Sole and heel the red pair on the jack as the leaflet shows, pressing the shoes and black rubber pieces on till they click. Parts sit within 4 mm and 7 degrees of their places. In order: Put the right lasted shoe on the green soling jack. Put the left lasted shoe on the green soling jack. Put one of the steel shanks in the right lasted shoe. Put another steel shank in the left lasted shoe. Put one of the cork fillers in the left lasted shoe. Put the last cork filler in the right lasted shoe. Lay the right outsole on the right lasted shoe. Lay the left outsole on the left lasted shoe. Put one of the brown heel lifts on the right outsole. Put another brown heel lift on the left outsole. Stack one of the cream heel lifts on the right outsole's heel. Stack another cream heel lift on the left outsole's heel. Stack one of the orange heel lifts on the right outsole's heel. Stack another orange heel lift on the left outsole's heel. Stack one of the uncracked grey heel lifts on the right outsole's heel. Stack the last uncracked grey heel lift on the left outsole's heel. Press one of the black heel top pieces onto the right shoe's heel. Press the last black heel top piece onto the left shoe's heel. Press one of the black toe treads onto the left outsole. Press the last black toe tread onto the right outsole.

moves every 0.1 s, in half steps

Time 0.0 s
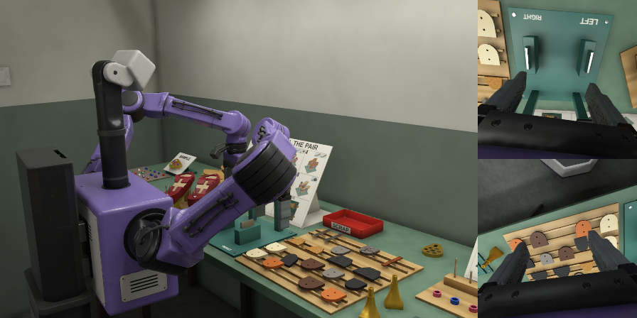C513 R519611541500600500448500585094e511556458 L497618626500600500448500585094e415545630

hold
R500496500 L500496500
R500484500e500484500 L500484500e500484500
R500468500e500468500 L500468500e500468500
R500450500e500450500 L500450500e500452500
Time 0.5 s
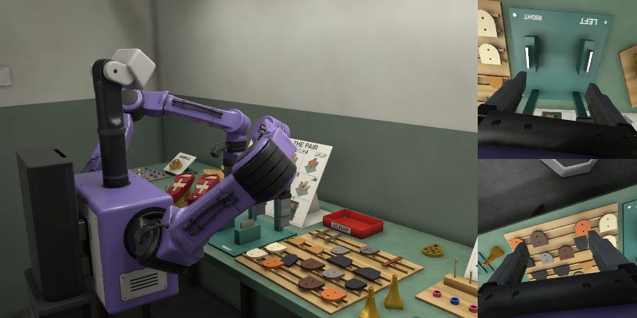C513 R519609541500600500448500585094e511554458 L497616626500600500448500585094e415544630

R498436500e496440500 L500434500e498442498
R500432500e496438500 L500432500e498440498
R500434500e498440500 L500434500e498440498
R500440500e500442500 L498442500e500442500
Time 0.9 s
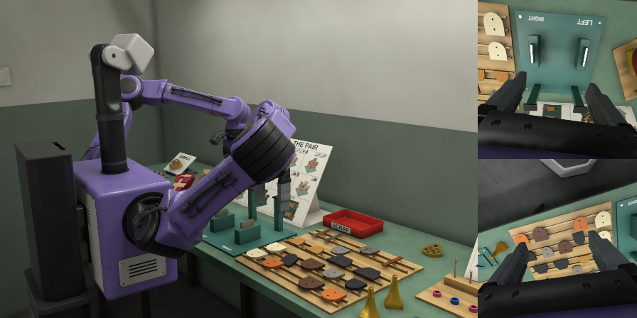C513 R519599541500600500448500585094e511545458 L497606626500600500448500585094e415535630

R500442500e500442500 L500442500e500442500
R500444500e500442500 L500444500e500442500
R500442500e500442500 L500442500e500442500
R500442500e500442500 L500444500e500442500
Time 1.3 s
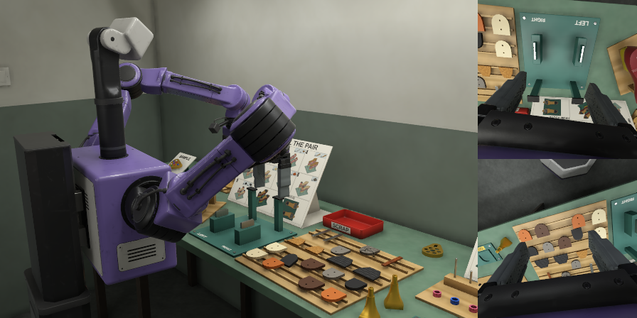C513 R519590541500600500448500585094e511536458 L497597626500600500448500585094e415526630

R500448500e502444500 L500448500e500444502
R500458500e504450498 L500458500e502448504
hold
hold
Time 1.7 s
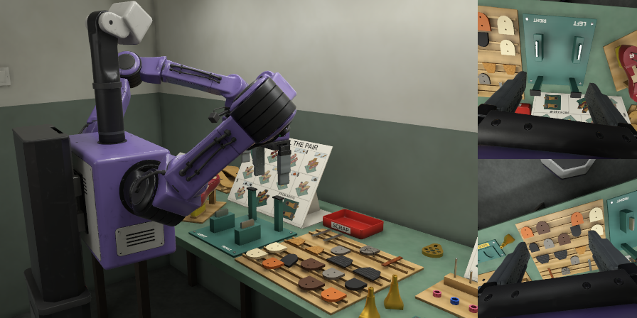C513 R519583541500600500448500585094e511528458 L497589626500600500448500585094e415517630

hold
L500498500
hold
hold
L488508517500492500482
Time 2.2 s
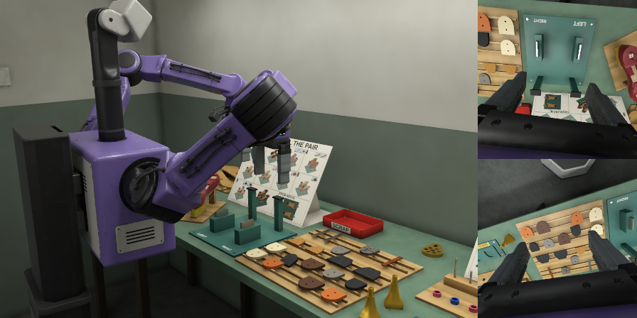C513 R519583541500600500448500585094e511527458 L497589626500600500448500585094e415517631

L475520538500484500500
L458534567500474500500
L444542588500468500500
L437548601500462500500e447518536
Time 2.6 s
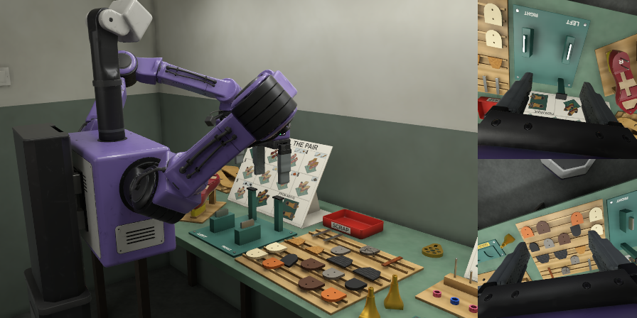C513 R519583541500600500448500585094e511527458 L491594636500600500437500578076e410518633

L433552605500460500500e447522538
L433554607500460500500e449524536
L433554607500460500500e453524532
L433556607502460500500e455526528
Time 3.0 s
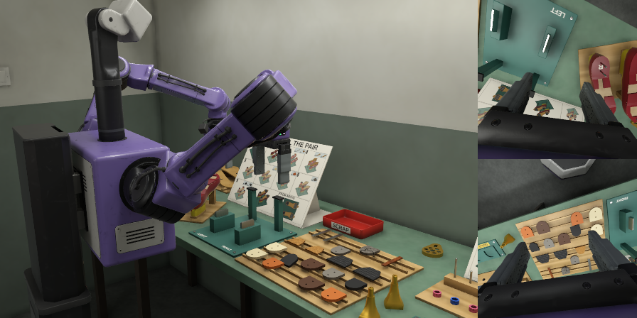C513 R519583541500600500448500585094e511527458 L480603653500600499422501562076e402521639

L433554607502458500500e460526527
L433554607502458500500e464528527
L433554607500458500500e468528525
L433554605500458502500e472530524
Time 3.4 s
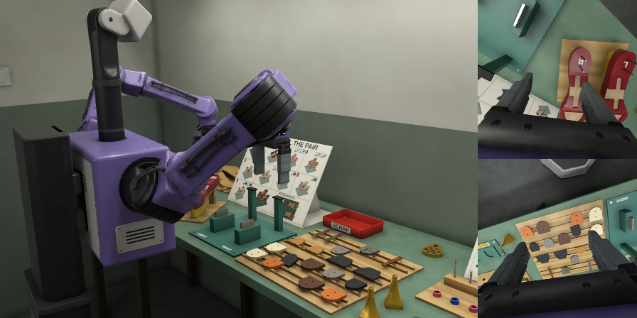C513 R519583541500600500448500585094e511527458 L470611669501600500410501543076e396526643

L435554601502460502500e478530522
L447556580502468502500
L463556555502480500500
L479542530
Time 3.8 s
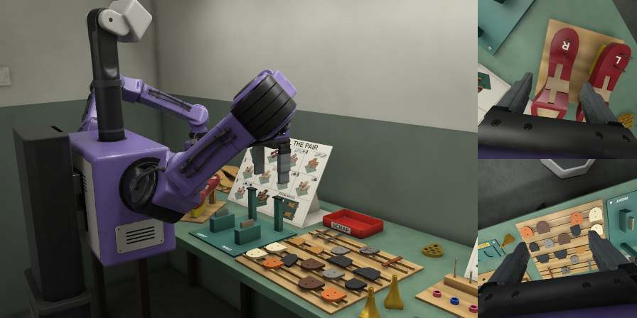C513 R519583541500600500448500585094e511527458 L462620682500600500404500527076e393530647

L491524513
L498510504500498500500
hold
hold
hold
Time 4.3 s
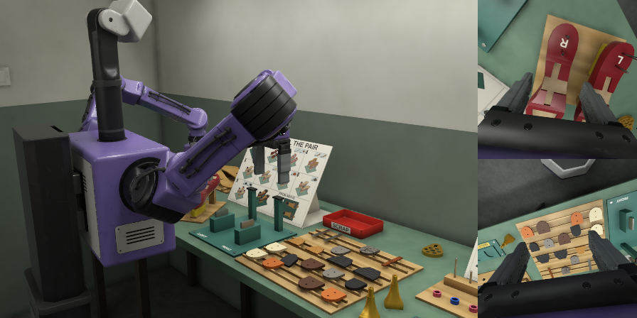C513 R519583541500600500448500585094e511527458 L461622683500600500403500526076e393532648

L502522500
L504546502502502500500
L504568502e521526518
R500500500 L502578502e520530520
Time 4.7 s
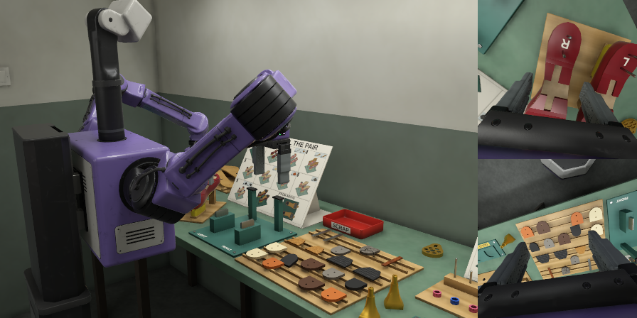C513 R519583541500600500448500585094e511527458 L462628683500600500404500527076e395533649

L500580500e520532520
L498574500e521530518
L500552500
L500528500
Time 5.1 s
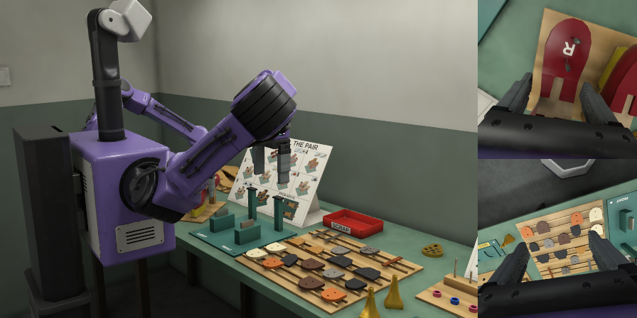C513 R519583541500600500448500585094e511527458 L462639683500600501404499527076e399538652

hold
hold
hold
L500500500500500500460
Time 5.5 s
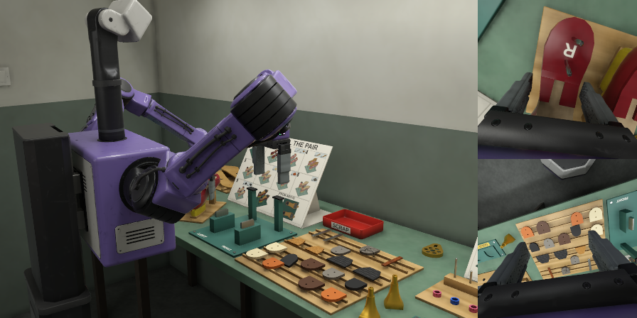C513 R519583541500600500448500585094e511527458 L462641683500600501404500527076e399539652

L500500500500500500460
L500500500500500500460
L500500500500500500490
L500496500500500500490
L500480500500500500490
L500458500
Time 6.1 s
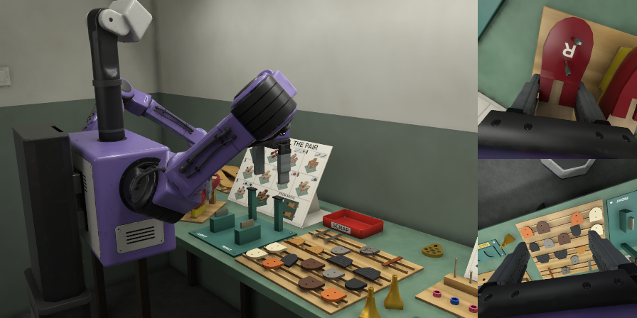C513 R519583541500600500448500585094e511527458 L461640683500600500404500527053e399538652

L502428500
L500406498e474466480
L500400498e474468480
L500414498
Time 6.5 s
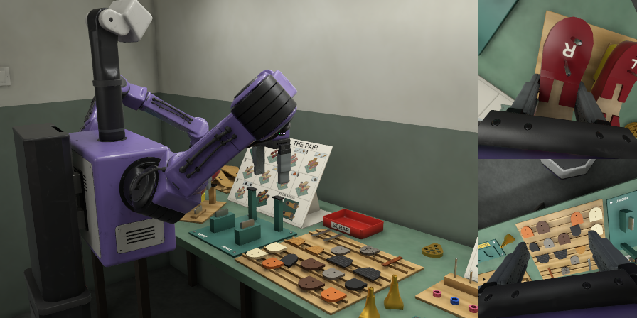C513 R519583541500600500448500585094e511527458 L462629683500600500404500527053e395534649

L500442500
L500468500
hold
L500492498500500500500
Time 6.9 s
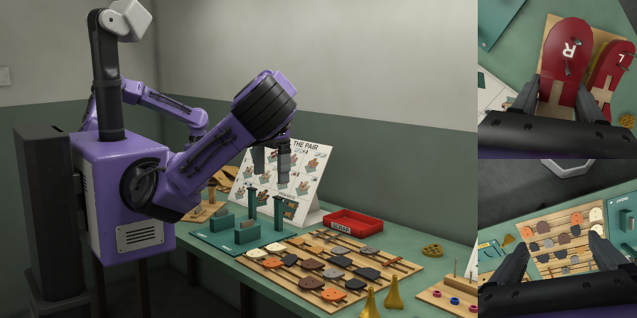C513 R519583541500600500448500585094e511527458 L462622683500600500404500527053e394532648

hold
hold
L509480489502502500500
L520466474502506500500
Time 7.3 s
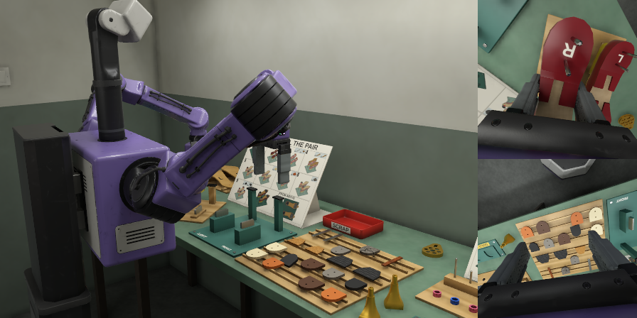C513 R519583542500600500448500585094e511527458 L462621682500600500404500527053e394531648

L541462443502514500500
L559468417500520500500e530476482
L573476396500524500500e542478482
L580480388500526498500e550480480
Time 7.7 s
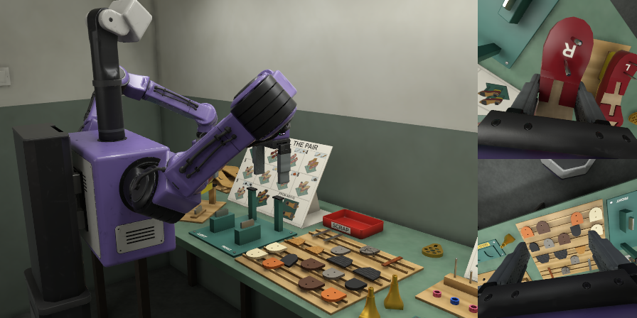C513 R519583541500600500448500585094e511527458 L471617670499600501407499537053e398528645

L582482387500526498500e556478477
L582484385500526498500e562480475
L582486385500526498500
L582490383500526500500
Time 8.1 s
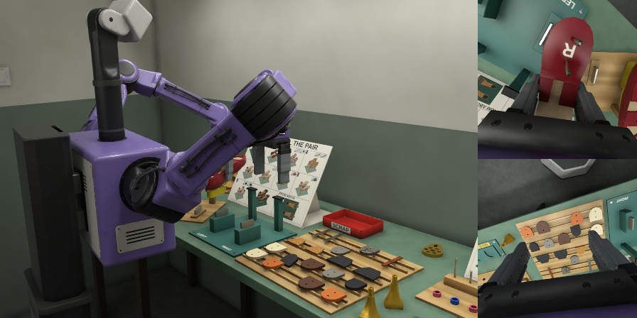C513 R519583541500600500448500585094e511527458 L484615653500600501413499550053e408524641

L582492385500526500500
L582494385500526500500e577496466
L582496385500528498500
L582498385498528498500
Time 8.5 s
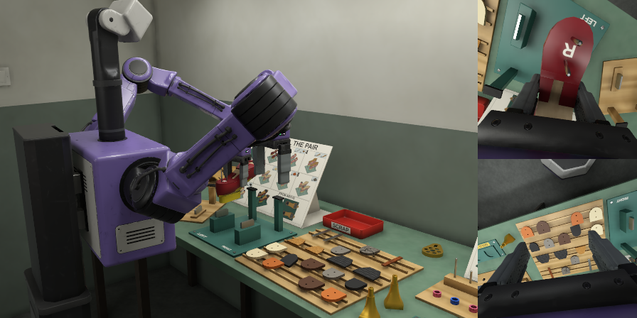C513 R519583541500600500448500585094e511527458 L497614635499600501421499562053e420523635

L580506386498526498500
L577518394500524498500
L561536415500520498500e573524470
L541548441500514498500
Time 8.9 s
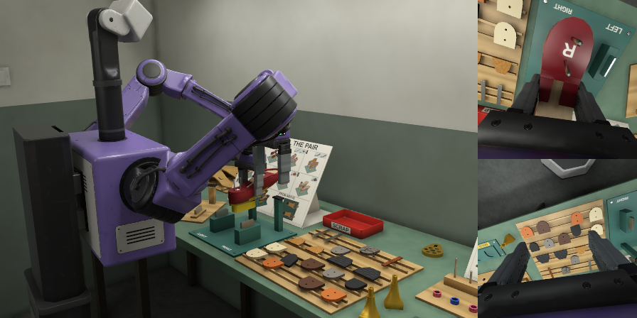C513 R519583541500600500448500585094e511527458 L508618619499600501430499571053e433525629

L523540470
hold
L502506498
L500498500
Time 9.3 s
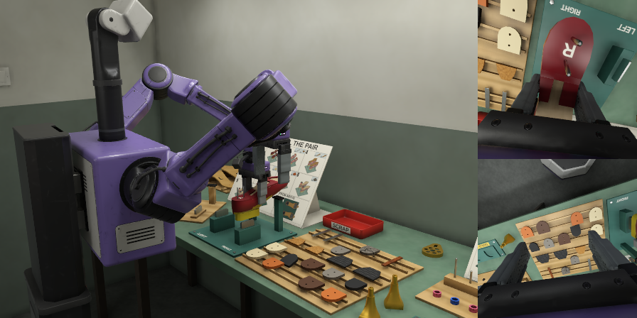C513 R519583541500600500448500585094e511527458 L510623616500600500432500573053e437528628

hold
hold
L498504502
L498512502
L498518500
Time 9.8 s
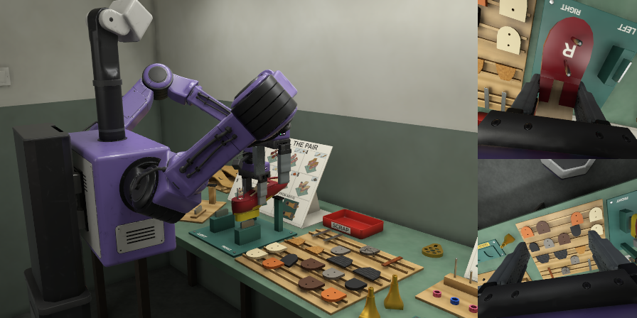C513 R519583541500600500448500585094e511527458 L510624616500600500431500573053e437528628

L498518500
L498518498
L498518500
hold
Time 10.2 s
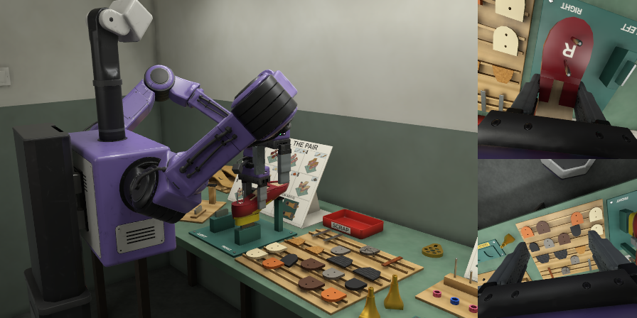C513 R519583541500600500448500585094e511527458 L510627616500600500431500573053e439529628

hold
hold
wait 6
L498508498
L498520498
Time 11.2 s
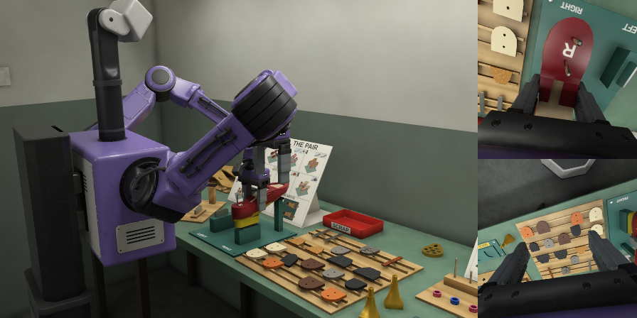C513 R519583541500600500448500585094e511527458 L510628616500600500431500573053e439529628

L498532498
L500536498
L498530498
hold
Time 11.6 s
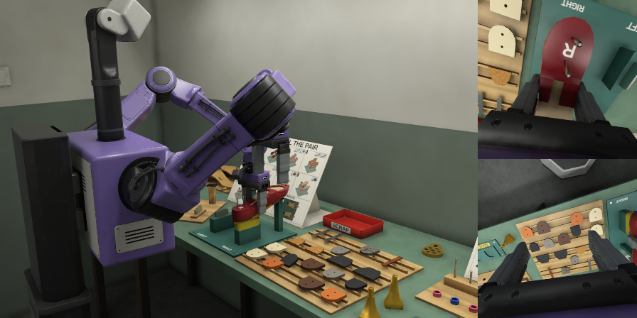C513 R518582541500600500448500585094e511527458 L510631616501600502431500573053e441530628

L496520498
L496508498
L496498498
L496490498
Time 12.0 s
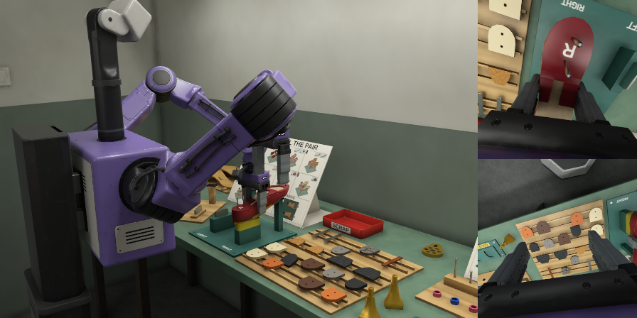C513 R519583541500600500448500585094e511527458 L510631617501600501431500573053e440530628

L496488498
L498488498e497502506
hold
hold
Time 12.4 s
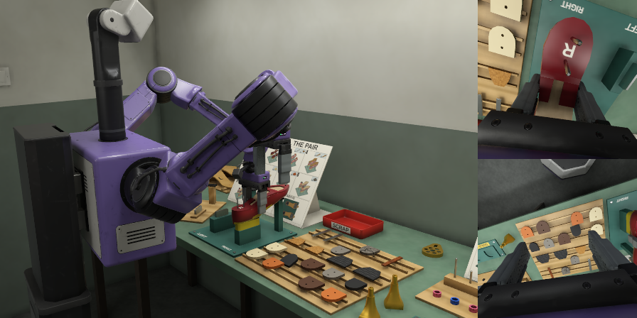C513 R519583541500600500448500585094e511527458 L510631616500600500431500573053e440530628

hold
hold
L498492498500500500523
hold
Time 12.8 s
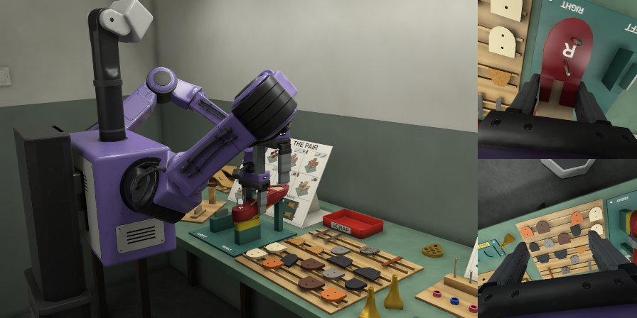C513 R519583541500600500448500585094e511527458 L510630616500600500431500573071e440531629

hold
hold
L500488502
L500460502
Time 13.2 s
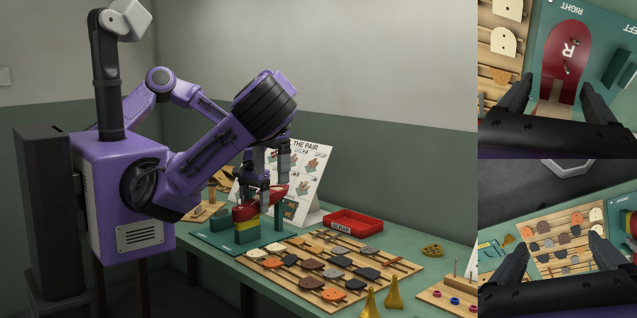C513 R519583541500600500448500585094e511527458 L510629616500600500431500573076e439530629

L498420502
L492386505
L474386524500496500500e437456507
L447410554500492500500e418464523
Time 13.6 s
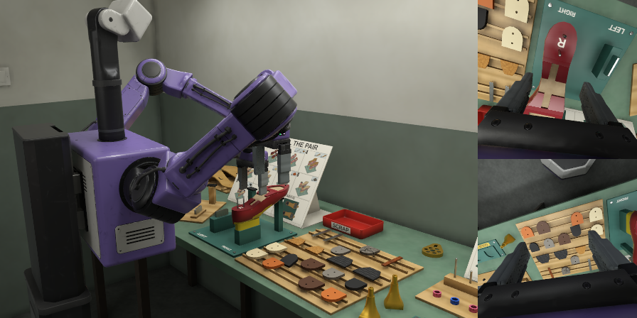C513 R519583541500600500448500585094e511527458 L508613618500600500431500572076e433524628

L421446582500488500500e404476540
L401476602500486500500e396486547
L394496609500484502500e393496549
L390510611500484502500e396506547
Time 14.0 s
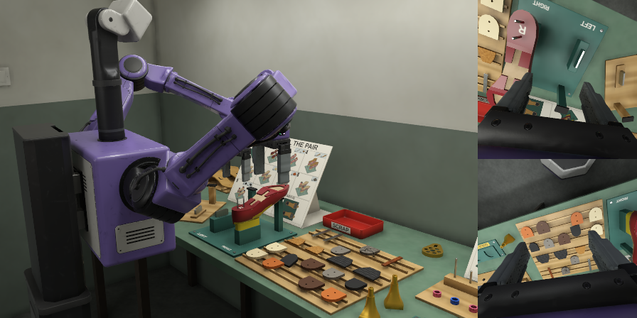C513 R519583541500600500448500585094e511527458 L494608633501600500426500567076e418521634

L392518611500484502500e398514545
L392524611500484502500e400520542
L392528609500484502500e402526538
L392530609500484502500e405530532
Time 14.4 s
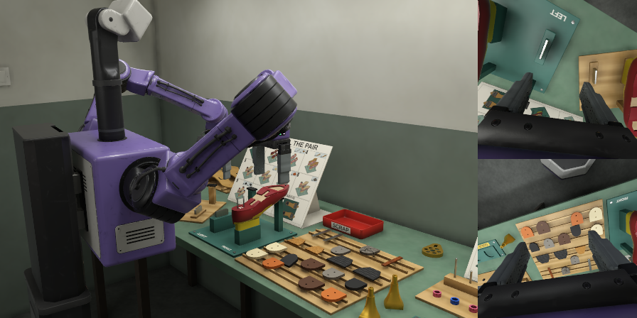C513 R519583541500600500448500585094e511527458 L477611651501600500420501560076e402524641

L392530609502484502500e405536528
L392530611502484502500
L392532611502484502500
L390532611500484502500e419540513
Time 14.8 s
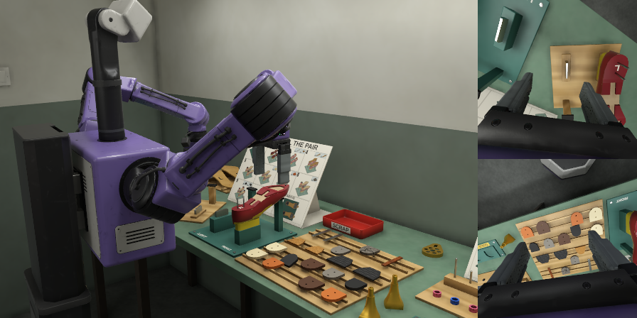C513 R519583541500600500448500585094e511527458 L461616668500600500415500553076e387529645

L394532607500484502500e455502492
L399530604500484502500e488470475
L403526598502486502500e513456469
L414520589502486500500e520462476
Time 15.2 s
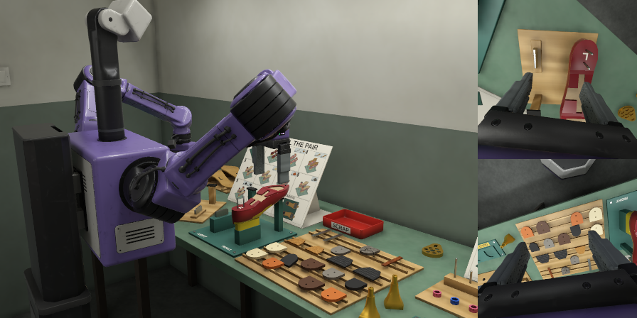C513 R519583541500600500448500585094e511527458 L445620683500600499411501546076e382528644

L429516574504490500500e519476484
L454510550502492500500e515486491
hold
L491500509
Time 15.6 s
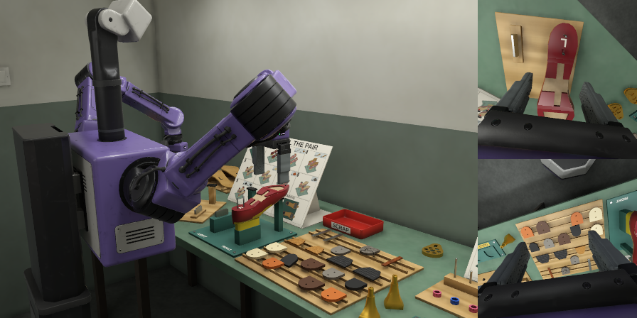C513 R519583541500600500448500585094e511527458 L438622691500600500409500542076e384525642

hold
hold
hold
L500524502e518500504
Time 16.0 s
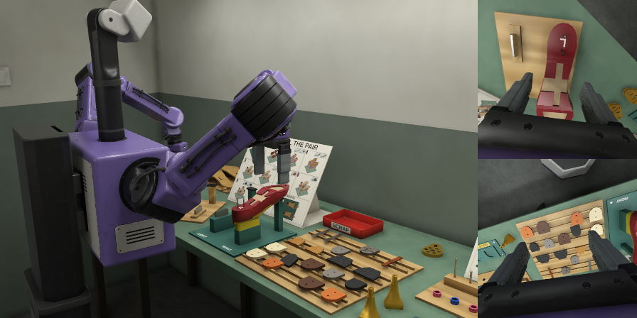C513 R519583541500600500448500585094e511527458 L438622691500600500409500542076e384525641

L502548502e531504511
L502570502502502502500e536514519
L502580502
L500580502
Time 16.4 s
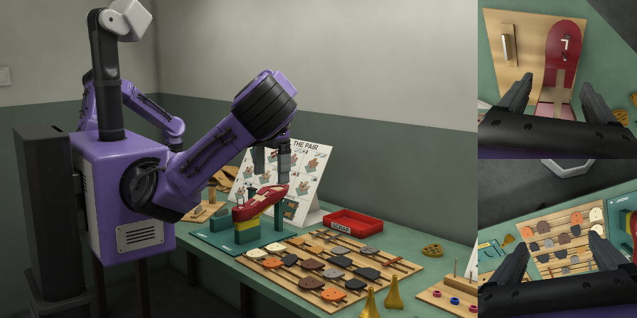C513 R519583541500600500448500585094e511527458 L438632692499600500410499543076e389527644

L498576500500500500500
L498554500
hold
hold
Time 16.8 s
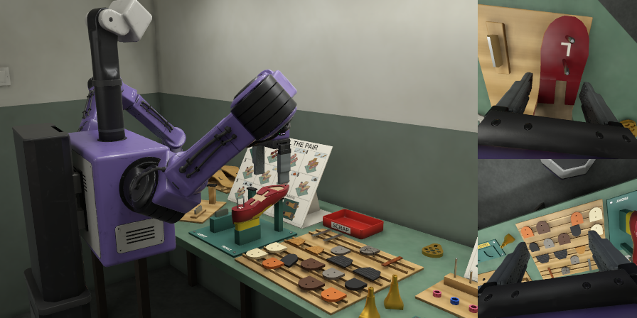C513 R519583541500600500448500585094e511527458 L438641692499600500410499543076e392531647

hold
hold
L500500500500500500460
L500500500500500500460
L500500500500500500460
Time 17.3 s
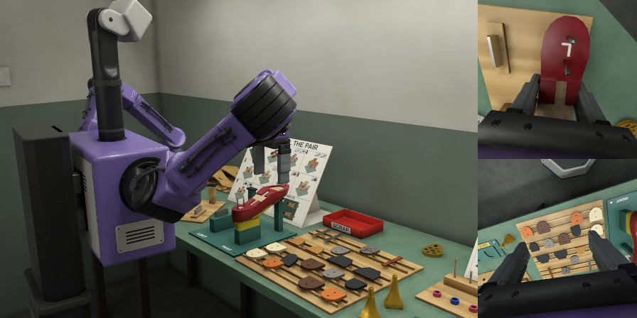C513 R519583541500600500448500585094e511527458 L438641692499600500410499543054e392531647

L500500500500500500490
L500496500500500500490
L500480500500500500490
L502458500
L502426500
L502406498
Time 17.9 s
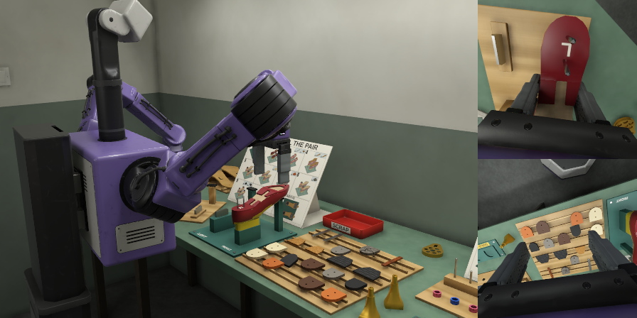C513 R519583542500600500448500585094e511527458 L438637692499600500410499543053e391529646

L500400498
L500414498e495460463
L500442500e500472474
Le505484484
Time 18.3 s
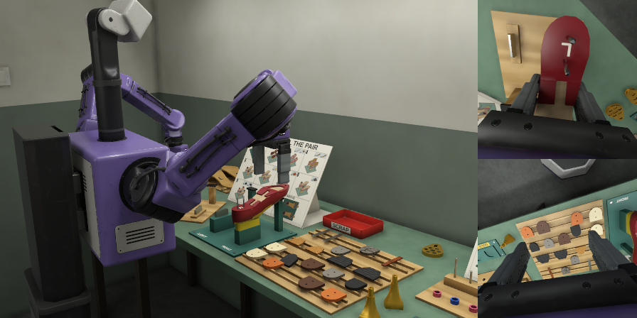C513 R519583541500600500448500585094e511527458 L438623692499600500410499543053e390523640

hold
hold
hold
L520492480502506498500
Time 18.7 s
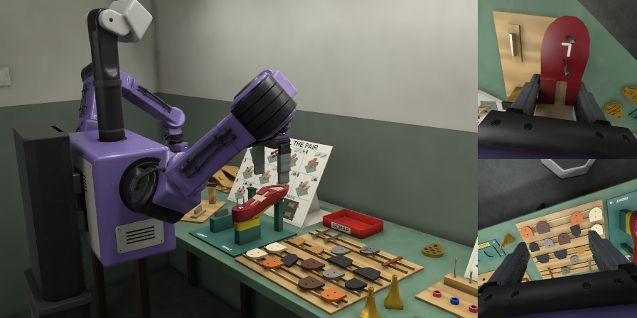C513 R519583541500600500448500585094e511527458 L438622692499600500410499543053e390522640

L542488457502512498500
L572484430502518498500
L592482410500522500500
L605486399500528500500e548480482
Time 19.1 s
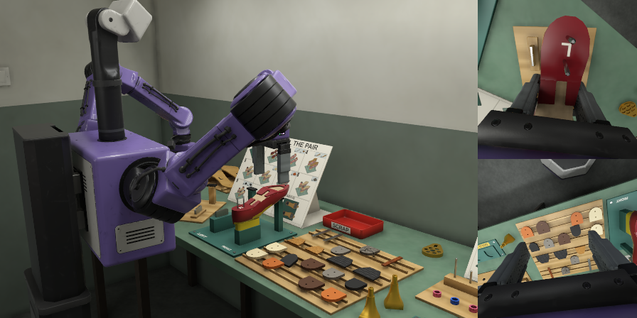C513 R519583541500600500448500585094e511527458 L449620682500600501414499551053e394519637

L610488393500534500500e552486484
L610492393500538498500
L610494391500538498500
L610494391500536498500
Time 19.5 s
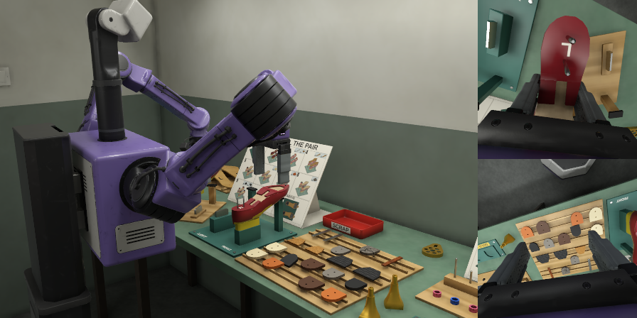C513 R519583541500600500448500585094e511527458 L466620665500600501426499567053e403517634

L612494391500534498500
L612494391500534498500e574502480
L609496395500532498500
L592508410498528498500
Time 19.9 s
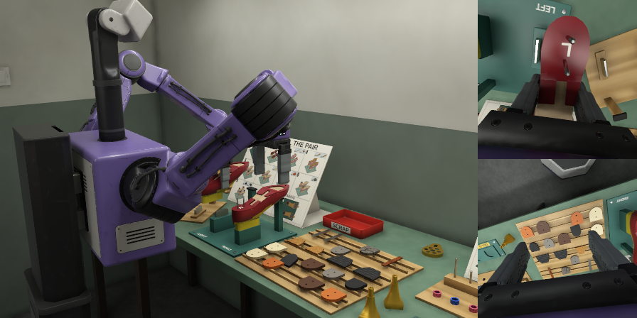C513 R519583541500600500448500585094e511527458 L483620649500600501439499579053e414517631

L570518430498522498500
L542518455
hold
hold
